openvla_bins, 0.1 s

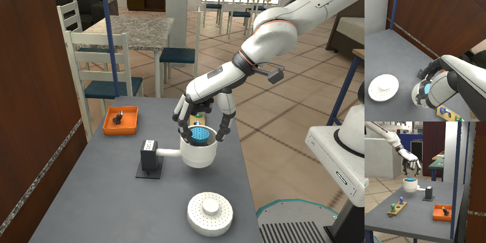R 57 33 660, -3 85 53, -100 -5 3, 60, tips 21 26 177, 34 107 178, 9 107 178, -14 56 87, -31 57 79. Base. Camera 563, 3 -84 -55

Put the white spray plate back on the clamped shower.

130 141 118 129 128 128 144 128 124 128 128 132 128 128 133 128 128 129 129 128 128 128 128 128 128
